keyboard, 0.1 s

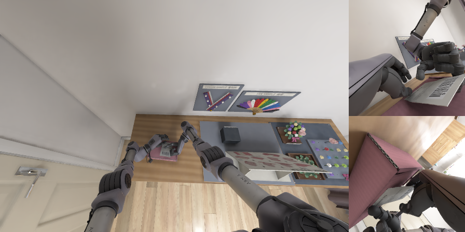R -55 842 190, -98 7 -17, 18 40 -90, 16, tips 15 25 124, 22 68 126, 5 43 74, -11 40 66, -27 38 59. L -58 848 268, 66 67 34, -41 70 -58, 18, tips 8 -27 125, 22 -60 125, 5 -60 125, -11 -40 66, -27 -38 60. Base. Camera 1722, 0 87 49, 100 0 0

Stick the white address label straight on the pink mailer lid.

L> r4 e1 z25 thumb 2 -1 0
